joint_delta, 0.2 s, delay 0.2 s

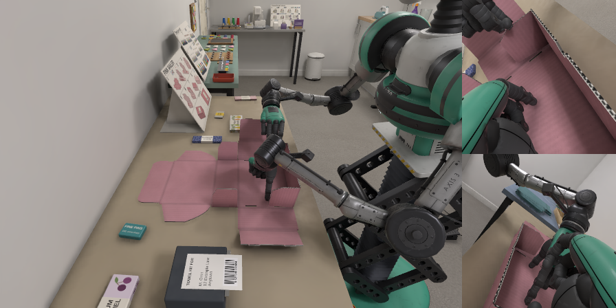R joints 16 31 -14 111 91 -79 -61, 395 -74 91, 0 44 -90, 1 90 44, 27, tips 15 18 107, 16 77 108, 6 43 74, -10 41 66, -21 39 60. L joints 32 24 -35 99 63 -81 -51, 436 36 14, 1 -1 -100, 0 100 -1, 66, tips 15 8 124, 15 -101 125, 6 -44 74, -10 -40 66, -21 -39 59. Torso joints 242. Base. Camera 530 701 560, 2 -84 -55, -100 -2 0

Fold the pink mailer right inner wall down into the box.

R526488489457499497479502t498498500i500500500m500500499r500500499l500500500 L495498496483498506488485t501485503i501512502m500500500r500500499l499500499 T499 B500500500
